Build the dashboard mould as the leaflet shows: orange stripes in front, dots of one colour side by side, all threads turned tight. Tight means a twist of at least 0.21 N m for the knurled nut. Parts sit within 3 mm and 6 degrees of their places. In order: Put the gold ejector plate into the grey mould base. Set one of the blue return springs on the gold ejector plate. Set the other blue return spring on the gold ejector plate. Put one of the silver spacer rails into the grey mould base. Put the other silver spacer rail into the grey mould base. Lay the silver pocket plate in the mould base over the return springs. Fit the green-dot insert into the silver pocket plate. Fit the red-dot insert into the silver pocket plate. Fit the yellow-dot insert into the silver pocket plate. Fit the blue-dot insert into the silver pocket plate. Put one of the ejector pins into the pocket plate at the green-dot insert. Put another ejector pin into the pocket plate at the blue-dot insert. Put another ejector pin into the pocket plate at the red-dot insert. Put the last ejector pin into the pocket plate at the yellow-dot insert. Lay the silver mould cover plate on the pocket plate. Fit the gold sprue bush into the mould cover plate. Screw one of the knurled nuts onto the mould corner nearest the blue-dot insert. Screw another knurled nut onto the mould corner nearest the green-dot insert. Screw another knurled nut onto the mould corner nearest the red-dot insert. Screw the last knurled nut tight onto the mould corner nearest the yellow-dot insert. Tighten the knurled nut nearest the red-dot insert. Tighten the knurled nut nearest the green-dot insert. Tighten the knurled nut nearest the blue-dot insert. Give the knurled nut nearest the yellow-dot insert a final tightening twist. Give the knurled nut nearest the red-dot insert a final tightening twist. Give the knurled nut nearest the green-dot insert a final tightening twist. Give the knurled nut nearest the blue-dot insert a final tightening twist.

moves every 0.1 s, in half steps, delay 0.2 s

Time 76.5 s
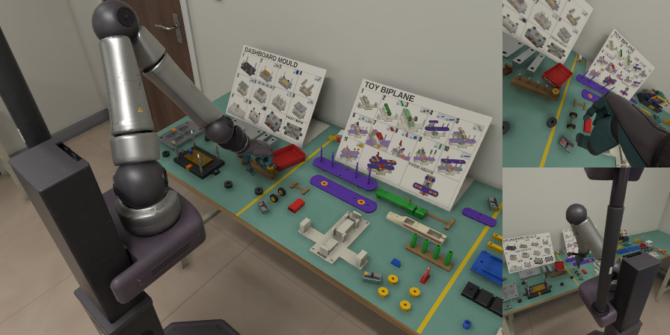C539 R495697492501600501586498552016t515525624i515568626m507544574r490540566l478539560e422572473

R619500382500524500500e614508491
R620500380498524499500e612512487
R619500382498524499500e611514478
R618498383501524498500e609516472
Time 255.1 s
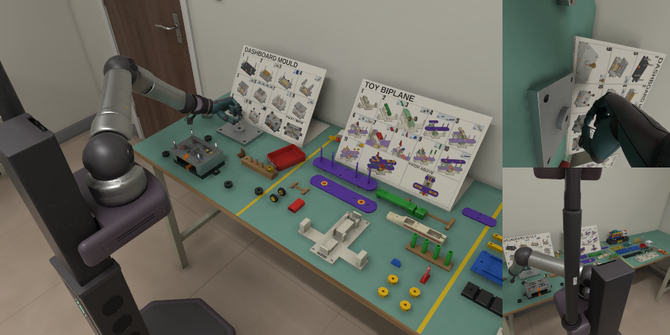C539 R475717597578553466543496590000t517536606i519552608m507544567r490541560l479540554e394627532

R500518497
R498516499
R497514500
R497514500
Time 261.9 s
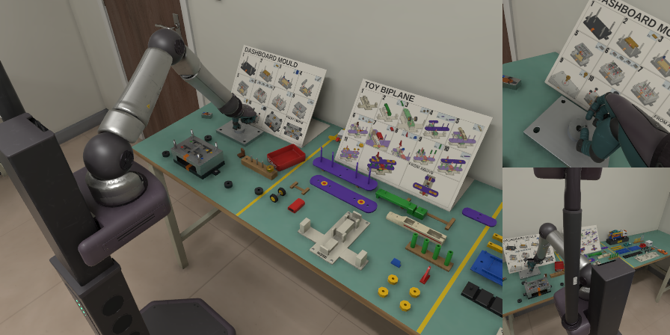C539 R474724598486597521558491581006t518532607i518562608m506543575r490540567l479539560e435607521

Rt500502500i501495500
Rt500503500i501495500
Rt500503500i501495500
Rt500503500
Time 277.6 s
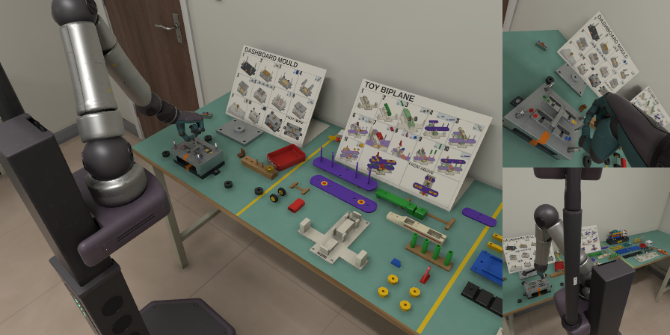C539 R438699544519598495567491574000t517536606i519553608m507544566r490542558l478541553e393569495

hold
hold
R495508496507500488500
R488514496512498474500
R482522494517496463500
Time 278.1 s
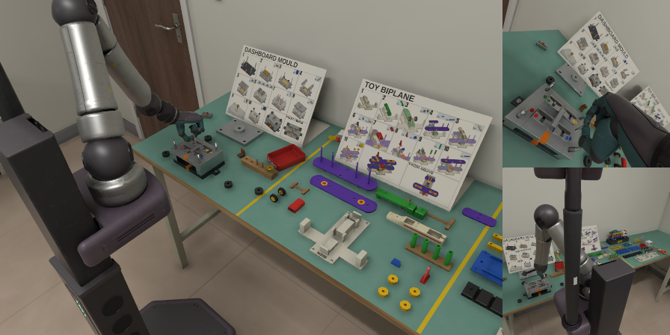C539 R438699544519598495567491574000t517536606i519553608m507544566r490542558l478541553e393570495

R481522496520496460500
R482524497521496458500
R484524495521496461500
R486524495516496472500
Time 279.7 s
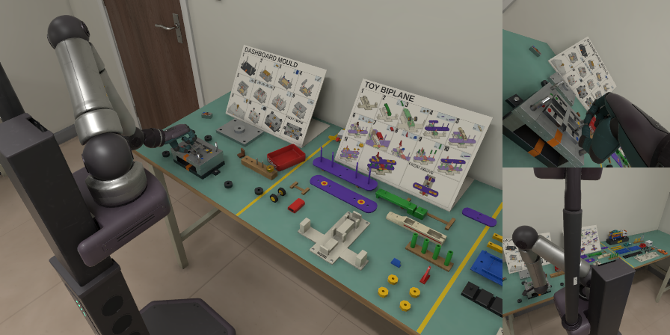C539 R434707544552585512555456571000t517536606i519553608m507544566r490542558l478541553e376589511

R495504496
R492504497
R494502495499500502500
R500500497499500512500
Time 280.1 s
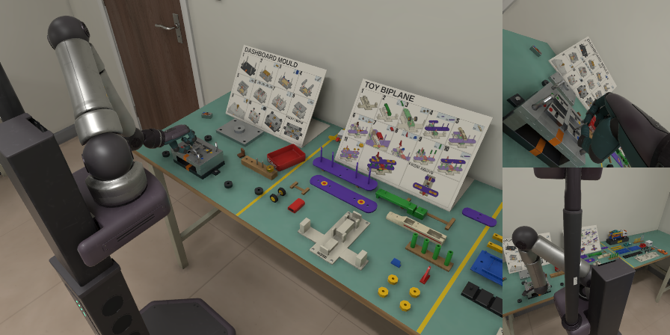C539 R433708544552585512555456571000t519536606i519553608m507544566r490542558l478541553e376590511

R504498498498500523500
R510498500496500532500
R513498500497500535500
R514498498497500535500
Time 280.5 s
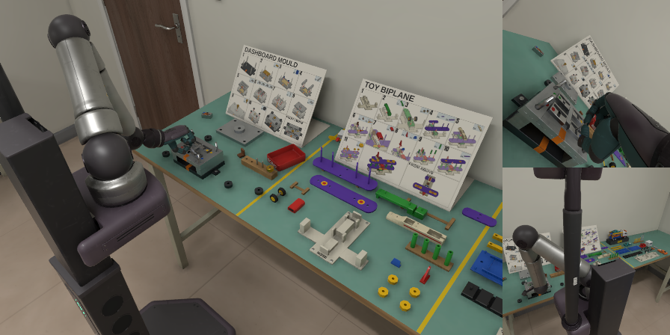C539 R433708544547587512557460571000t519536606i519553608m507544566r490542558l478541553e378588510

R515498496495500534500
R514498498495500534500
R513498500496500532500
R513500500496500532500
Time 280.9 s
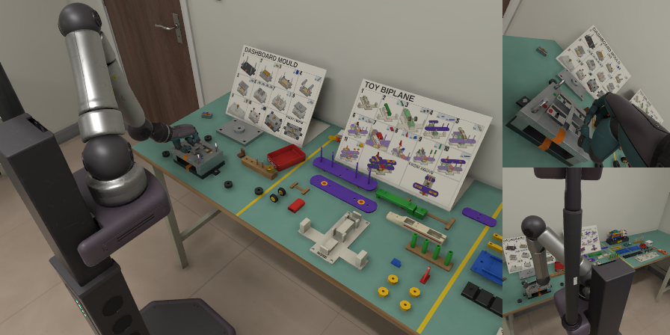C539 R434708544529595509564473572000t519536606i519553608m507544566r490542558l478541553e389580507

R513502500499500529500
R508502499499500522500
R504500498
hold
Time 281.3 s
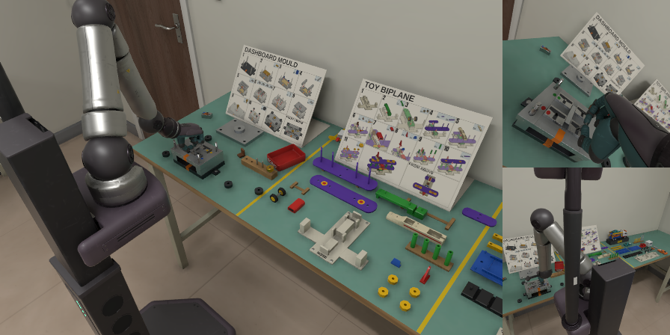C539 R436709544511599507568487573000t519536606i519553608m507544566r490542558l478541553e400576504

hold
hold
hold
hold
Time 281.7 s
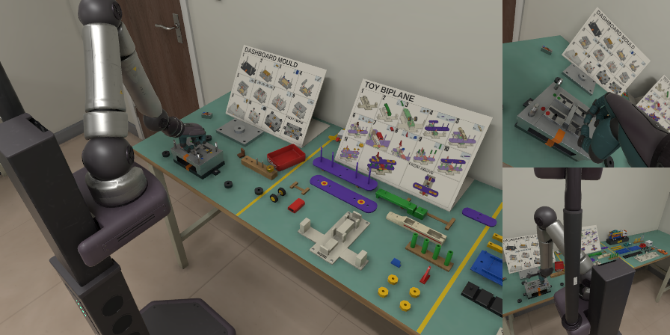C539 R436709544506600507568491573000t519536606i519553608m507544566r490542558l478541553e404575503

R502502497t499504498
R504508498
R504516498
R504520498
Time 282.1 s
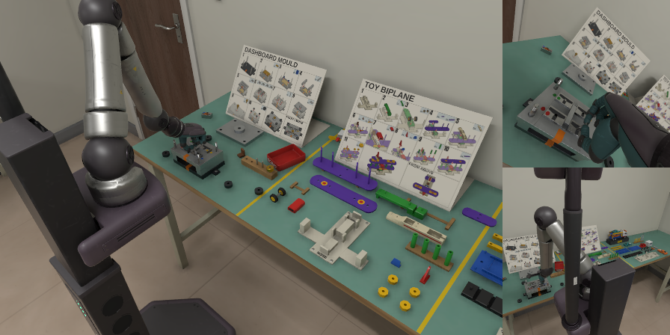C539 R436709544506600507568491573000t518536606i519553608m507544566r490542558l478541553e404575503

R502524497
R501522496
R500516497
hold
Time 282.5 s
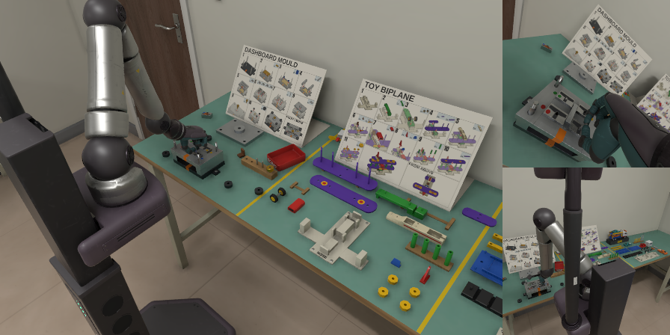C539 R437712544506600507568491573000t517536606i519553608m507544566r490542558l478541553e405577506

hold
hold
Rt501502499i500498499
R501500498t500501500i500499500
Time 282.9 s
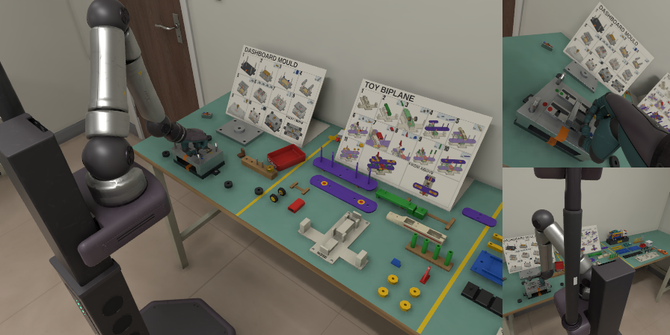C539 R436714544506600507568491573000t517536606i519553608m507544566r490542558l478541553e406579508

Rt500499500i500501500
R502494497
R502466497t500497500i500503500
R511436496t500495500i500505500
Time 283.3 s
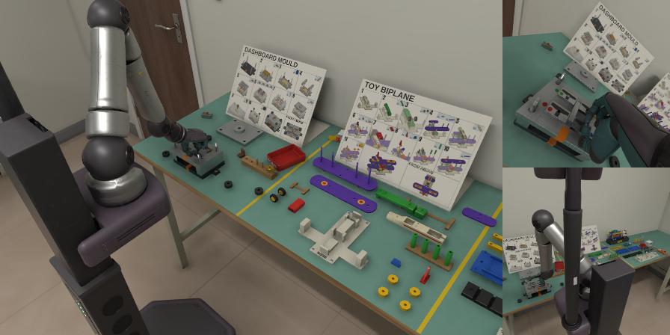C539 R437715544506600507568491573000t518535606i519554608m507544566r490542558l478541553e406579508

R545426493t500492500i499510500m500499504r500500502l500498502
R586438489t500497500i499507500m500500506r500500504l500498503
R625460485i499504500m500500506l500499502
R645478485i499501500m500500504r500500503l500500502
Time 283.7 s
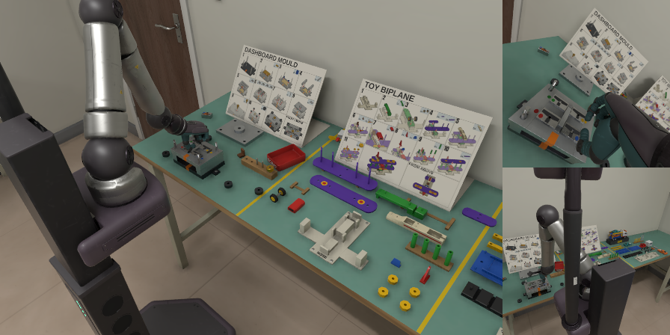C539 R440706544506600507568491573009t517529606i519562608m507544568r490542559l478540554e405573501

R655492482m500500503
R657502482r500500502l501500502
R656518481r500500502
R647532482500500500500l500500502
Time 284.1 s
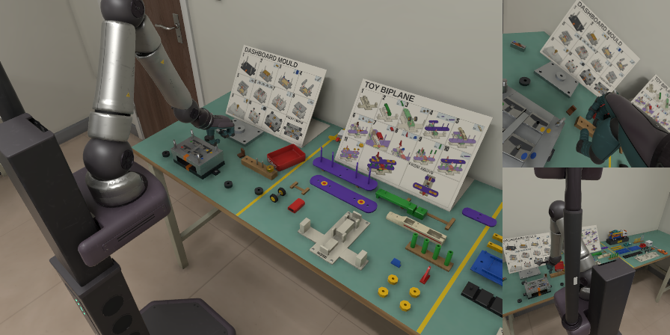C539 R464702542506600507568491573009t518530606i518564608m507544573r490542563l478540556e421570494

R615554486r500499501l500500502
R577564490
R538550493r500499501
R515526496
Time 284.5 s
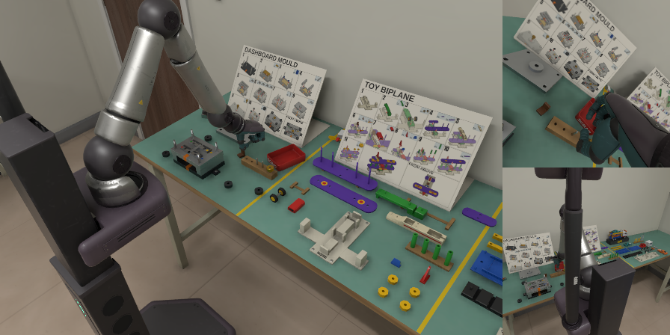C539 R489710539506600506568492573010t518530606i518564608m507544574r490541565l478539559e445579492

hold
hold
hold
hold
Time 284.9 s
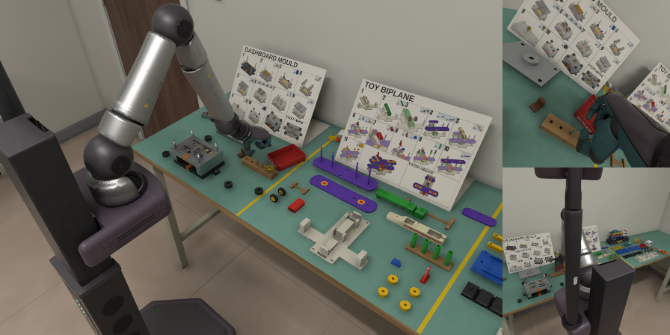C539 R491713539506600506568491573010t518530606i518564608m507544574r490540566l478539559e448582493

hold
R500520497
R500540497
R500554497
R498552499t500505500i501495500
R498540499
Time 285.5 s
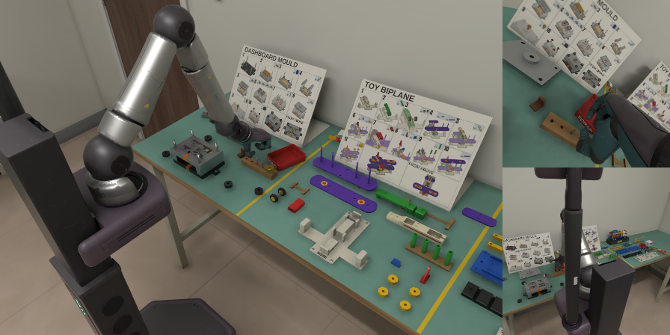C539 R491716539506600506568491573010t518530606i518564608m507544574r490540566l478539559e450584494

R500528497i501495500
R500516497t500502500i500495500
Ri500495500
Rt500502500i500495500
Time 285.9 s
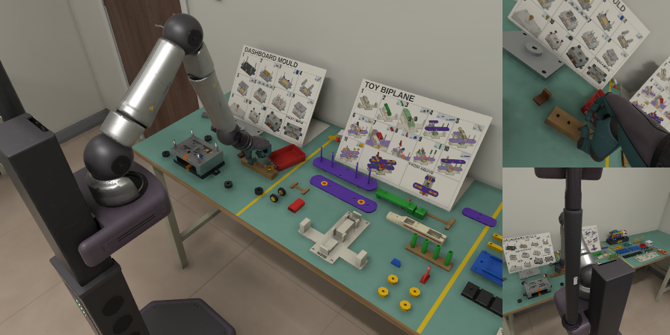C539 R490724539506600506568491573003t518534606i519559608m507544574r490540566l478539559e453590498

Rt500503500i501495500
Rt500499500i500498500
Rt500501498i500498498m500500499r500500499
Rt501502498i501497497m500500497r500500497l500500497
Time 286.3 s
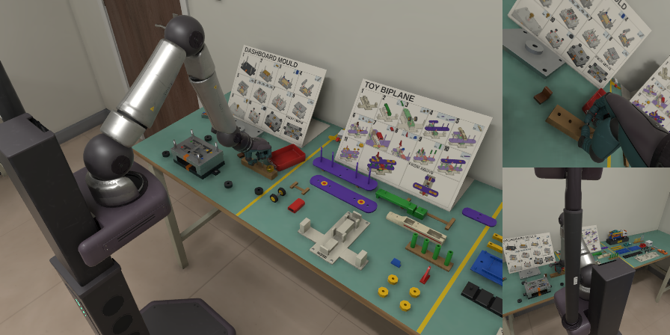C539 R490725539506600506568491573000t517536607i519554609m507544574r490540566l478539559e453591499

Rt501505498i501496498l501500497
Rm500500497r500500497
Rm500500497r500500497l501501498
Rt500503499m500500497l500500498
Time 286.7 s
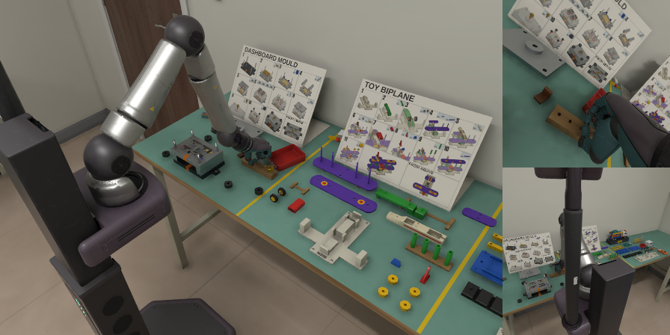C539 R490725539506600506568491573000t518536606i519553608m507544572r490540563l479539557e453591499

Rm500500497r500500497l500500498
hold
Rm500500497r499501498l500501498
R501480498
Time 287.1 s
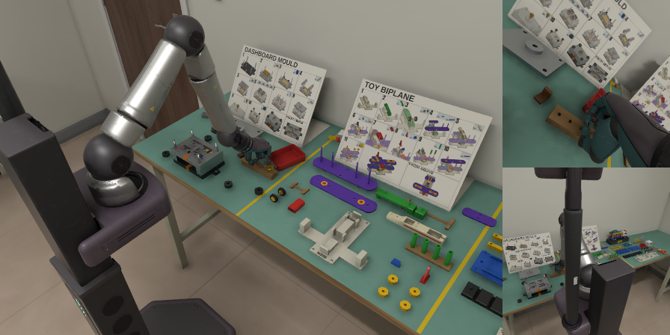C539 R490725539506600506568491573000t518536606i519553608m507544568r490540560l479540555e453591499

R501448498
R498408499
R493372500
R480356500498500499500
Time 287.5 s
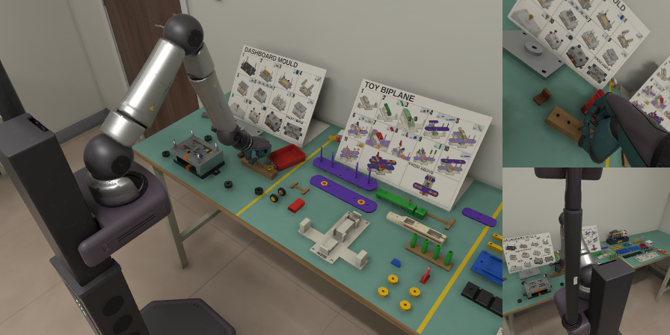C539 R491722539506600506568491573000t518536606i519553608m507544565r490541558l478541553e452589497

R464354505495500496500
R434382511494500495500
R397424521493500492500e361448497
R369464525493500492500e360472518
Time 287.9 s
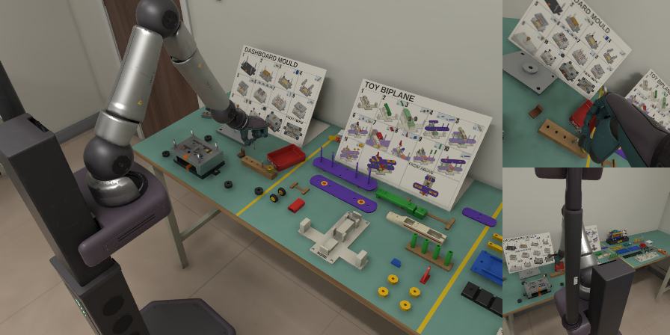C539 R488700539507600506568491573000t518536606i519553608m507544565r490541558l478541553e439572487

R354488526493500492500e358488527
R351496527492500491500e358496524
R354498526492500491500e362502515
R355500525493500492500e368508507
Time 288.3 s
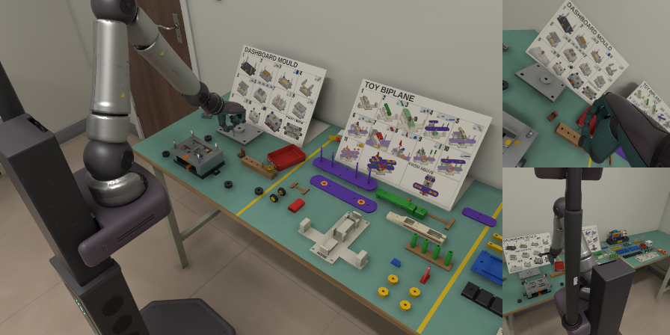C539 R469690543511599502568491573000t518536606i519553608m507544565r490541558l478541553e416566488

R355506525492500494500e374512502
R358514524494500495500
R384536519494500495500
R423556510495502496500
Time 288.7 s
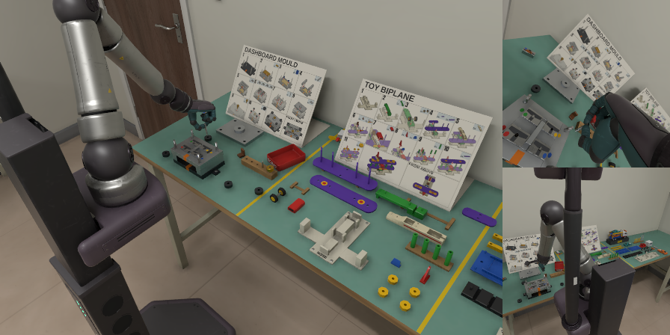C539 R445691548516599498567491574000t518536606i519553608m507544565r490541558l478541553e394566490

R463550503497502498500
hold
R497508498
hold
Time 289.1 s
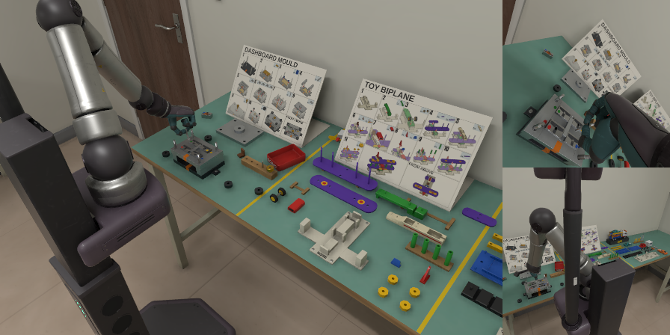C539 R430698551519598494567492573000t518536606i519553608m507544565r490541558l478541553e383572494

R500500497
hold
hold
hold
R493506500507498488500
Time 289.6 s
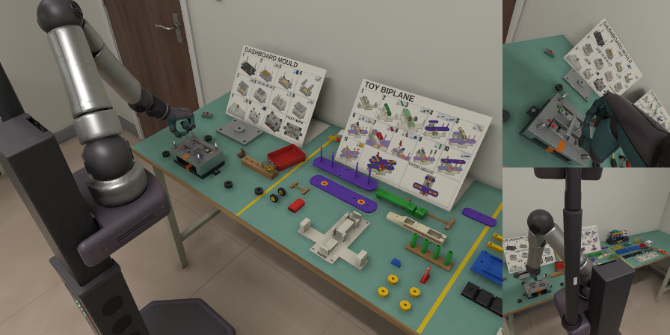C539 R429699551518598494567492573000t518536606i519553608m507544565r490541558l478541553e382572495

R483514503515498473500e437538521
R475522507520496463500e417558528
R473522510523496459500e410568531
R474522508523496459500
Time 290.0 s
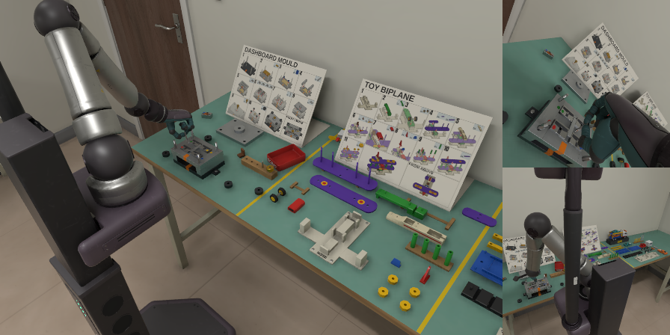C539 R428700551527596498566483573000t518536606i519553608m507544565r490541558l478541553e379575497

R475522507520496463500
R480526503515496473500
R487524500
R494518498
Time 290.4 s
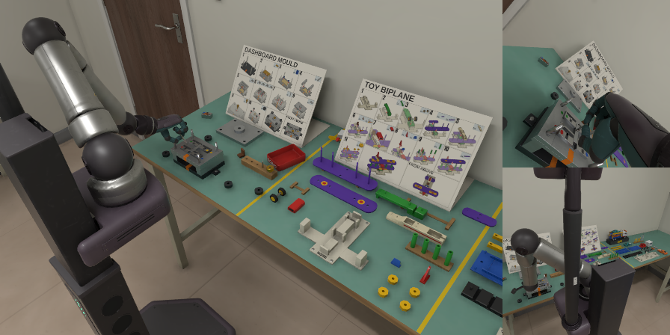C539 R424704554548587510558460571000t518536606i519553608m507544565r490541558l478541553e364586502

R500508497501500498500
R500502497
hold
hold
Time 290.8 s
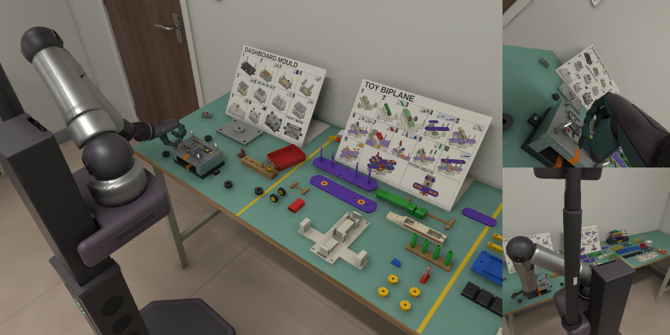C539 R423707554551585513555456571000t518536606i519553608m507544565r490541558l478541553e360593504

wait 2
R500502497
R498504496
R496504495
R495504496t501503499r500501500
R495504496
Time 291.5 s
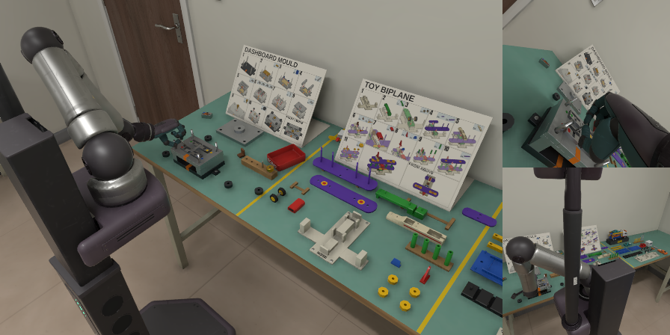C539 R423707554551585513555456571000t518536606i519553608m507544565r490541558l478541553e360593504

R494504498499500502500
R498502496499500512500
R504498498496500522500
R511496498496500532500
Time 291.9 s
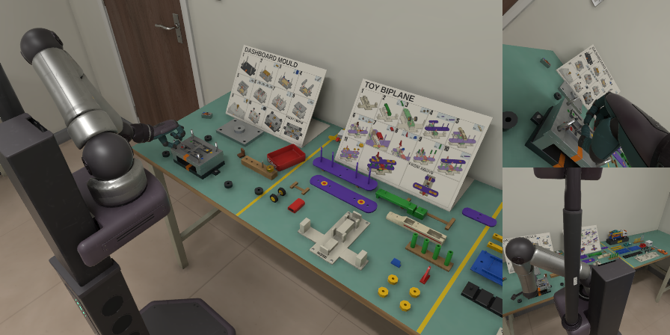C539 R422708554551585513556457571000t518536606i519553608m507544565r490542558l478541553e359593504

R514496501497500535500
R513496500497500535500
R514498498497500535500
R514498498495500534500
